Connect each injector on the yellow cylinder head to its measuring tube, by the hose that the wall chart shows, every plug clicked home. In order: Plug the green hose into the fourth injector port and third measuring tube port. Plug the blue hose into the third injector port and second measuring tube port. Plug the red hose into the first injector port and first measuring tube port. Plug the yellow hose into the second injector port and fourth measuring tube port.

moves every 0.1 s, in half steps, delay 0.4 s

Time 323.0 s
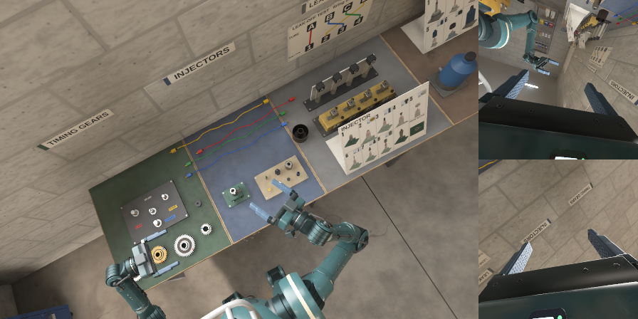C572 R480758304421507561442459430110e561820269 L399781261590507544455509589110e363835192

R488522519488504497463 L501472472501514475460
R485528524483506497500 L502460459502520462460
R484530526483506497460 L502452452502522454460
R482534529482506496467 L501446449503524450460
R478542531478508494460 L495444450503524450460
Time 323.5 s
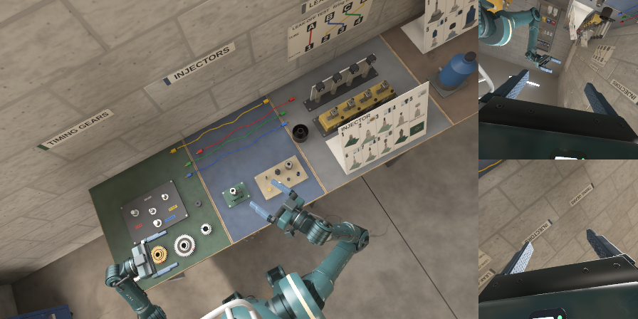C572 R479760305422509562441457432101e561819269 L399779259591502541459512590105e364836192

R476546535475510492467 L482440456500522446463
R476546532475510492500 L467436466496518446500
R473546525476510493500 L457432474494516445500
R472546523476512493500 L453432481491514445500e538512519
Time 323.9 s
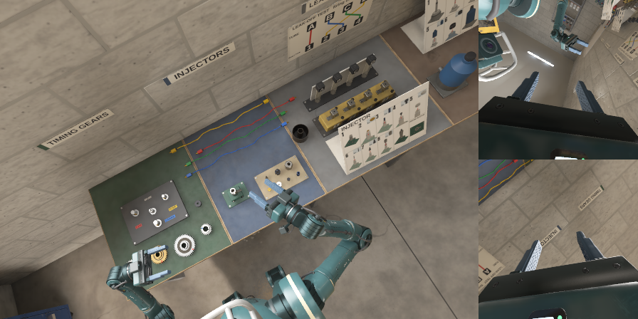C572 R476767311425520563437451440065e563816270 L399768249592471527479521596069e370841192

R472546518476514493500 L448436496488510448500
R471544517476514493500 L444436510481508446500
R468542511478514494500 L441440523478504449500
R469538504479516492500 L444448534471502452500
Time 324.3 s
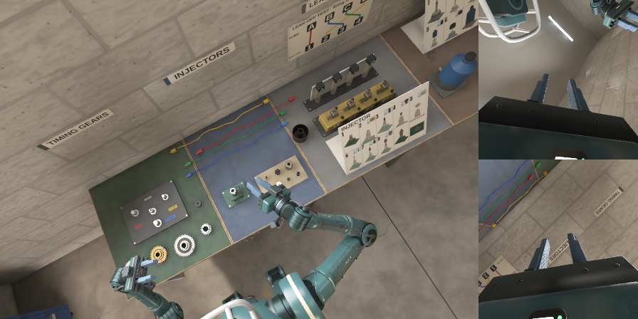C572 R470777317432535564430445455037e565807272 L392755242577438517501528596036e378846194

R469536500481518493500 L448458550466500456500
R471536498481520493500 L452466562460496459500
R471536494481520493500 L459478571456494464500
R471530487483520494500 L467490573454492467500
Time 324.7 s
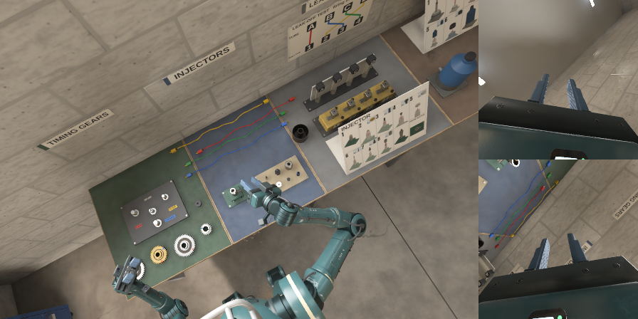C572 R464786321441549564423442473037e556806280 L380742245550417525518538591036e382847196

R474526482486520496500 L475500567457490474500
R477522484488518497500 L485508559463490480500
R482520484488516497500e461494514 L489514552466490484500e376358407
R484522483490516496500e471486513 L486522550462488486500
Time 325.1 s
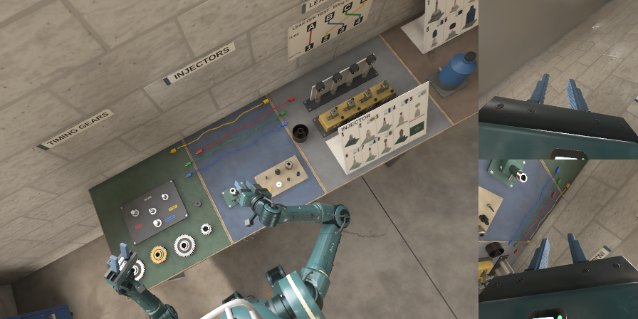C572 R458794320452561564418444492037e543808287 L371736258526417550529556577036e373844192

R488526478490516496500e473484509 L478530547461484488500
R486530473489518495500e472484511 L480540549456482487500
R485532472487522494500e464482513 L485550552452480487500
R488536469488524493500e462482512 L486560545446478488500
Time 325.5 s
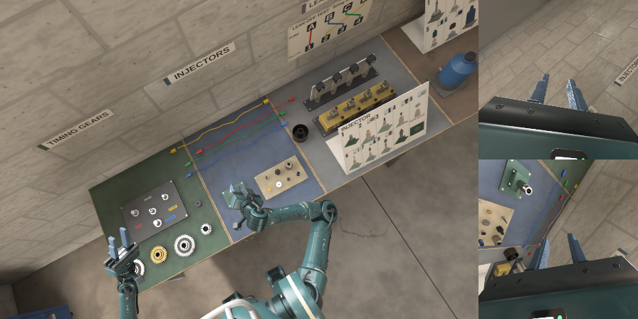C572 R454799317462568563417445509037e533808291 L369737270512431571534570562036e348824175

R496540469489524491500e470482510 L489570538445478490500
R502544471489524491500e480474509 L490576527447478491500
R503544472489524491500e487460510 L493580519449476492500
R510544473490524489500e488450509 L494584510448476494500
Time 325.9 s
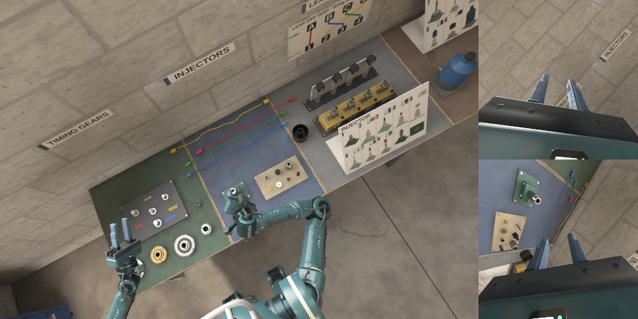C572 R450805311474574562417450525037e527804294 L366746281496457590535584542036e337796167

R516544474493524489500e489450507 L496590500447476495500
R519544477493524489500e490452505 L497592489448474496500
R521542478493524489500e488462504 L498594480450474497500
R524540480494526487500e483464504 L498596473449476499500
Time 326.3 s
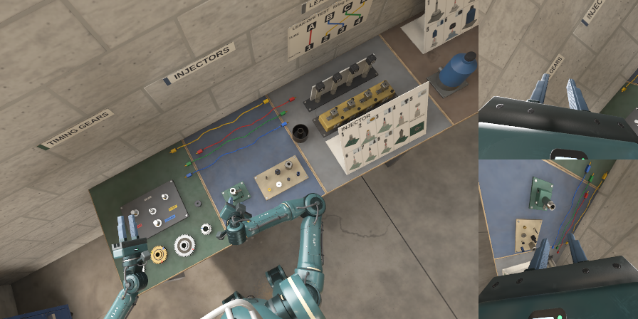C572 R451814305490580560420458543037e521799296 L364762286479493597534593514036e337783169

R527540479497526486500e480468502 L500600465446476500500e510482537
R529538483498524487500e483472501 L505598458448476501500e511486540
R531536484498524487500e481476500 L507598450448478501500e514488542
R532536482499524486500e483478501 L508600444447480503500
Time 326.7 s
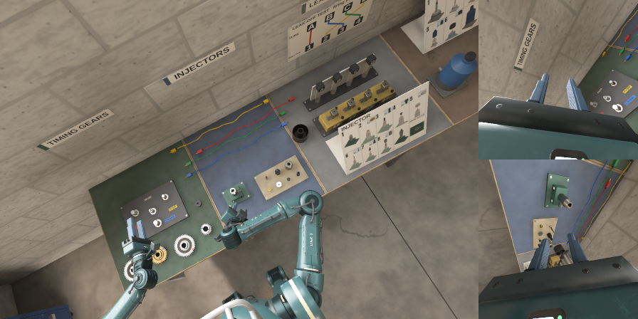C572 R455823300507583556426467559037e519789297 L363781283462528588535592485036e338778175

R532532482499524486500e481484500 L509596440447480503500
R534530486501524487500e482484498 L513596433447480503500
R536528487502524485500e484484499 L513590426447480503500
R537528485502524485500e479488499 L513588418446480504500e518496539
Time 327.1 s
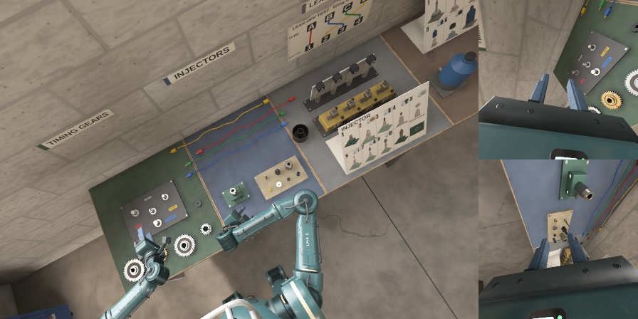C572 R461831296525582552435474572037e515783297 L364802274449557564538582458036e340775183

R534524486504524486500e479490499 L512584416446480504500e521470539
R534522486506522487500e480492497 L512572411449478504500e524460538
R536522487507522485500e480494497 L513566402449474504500e526464537
R532518489506520487500e485496498 L511556399451472503500e529466537
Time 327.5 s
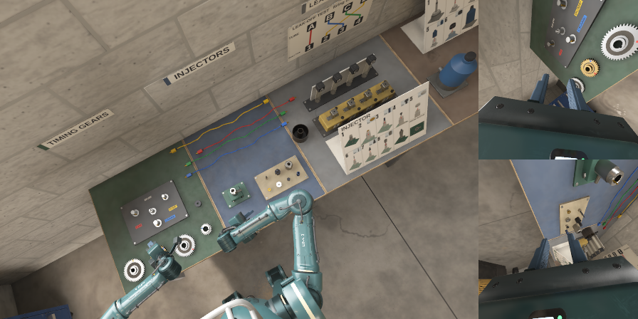C572 R468838292543578547447480582037e511780297 L366822259440574530544563435036e343777191

R524514491504516490500e488500500 L509550398453470504500e527474533
R519510493502512492500e491500499 L508540411460474504500e523488531
R519512493502510492500e491502499 L509532428467478503500e518494525
R515508495503508495500e493500500 L506520456478486501500e513498517
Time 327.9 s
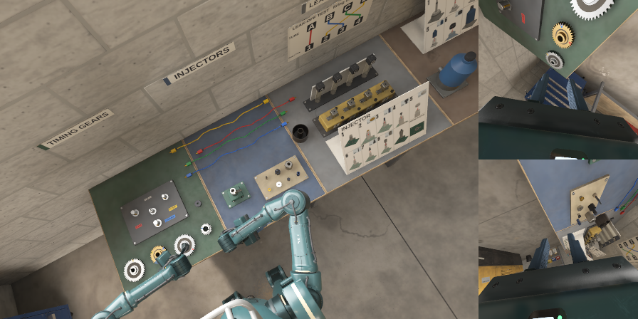C572 R475842289558571541459481589037e507778297 L368837240434575492553538424036e348770198

R507504497 L503510480e506500509
hold
hold
hold
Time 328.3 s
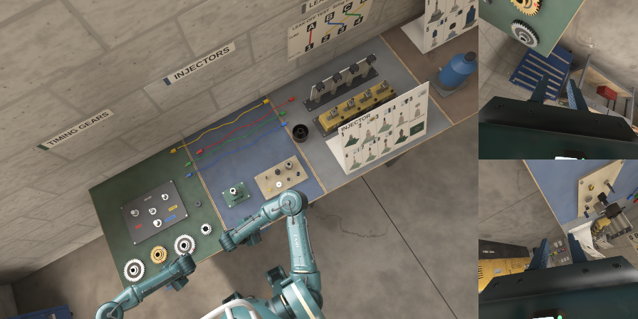C572 R479845288564566538465482592037e505778297 L369844224436567464564522426036e353767205

B501499500
B502496499
B504492499
B507487498
B510482498
B512478497
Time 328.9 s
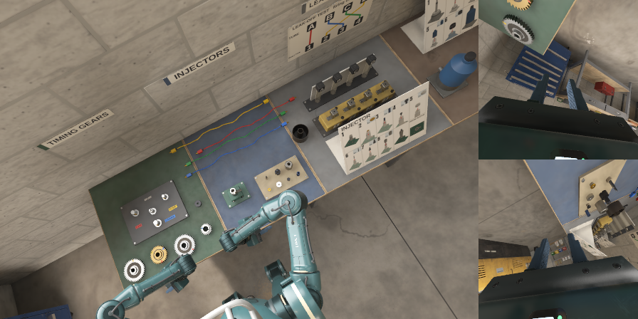C572 R480845287566566537467481592037e504778297 L369845221437566459566518427036e354767206

B513475497
B515471496
B517468495
B518466495
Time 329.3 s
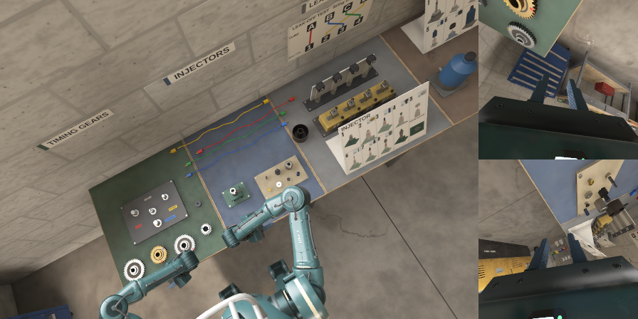C572 R483845292566566537467481592037e508778301 L372845227437566460566518427036e357767211

B519464495
B520462495
B521461495
B521461495
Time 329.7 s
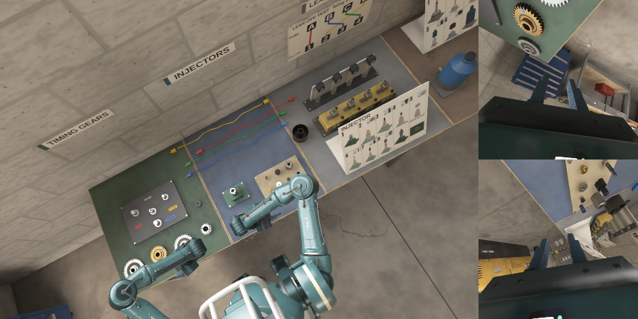C572 R491845303566566536468481593037e516778312 L380845239436566460565518426036e364767224

B521461494
B520461494
B520462495
B519464495
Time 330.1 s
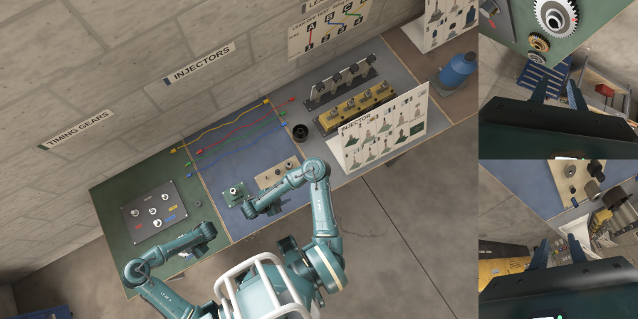C572 R503845318567566535469481593037e527778327 L390845256435566461564518425036e374767241

B518466495
B516468495
B515471496
B513476497
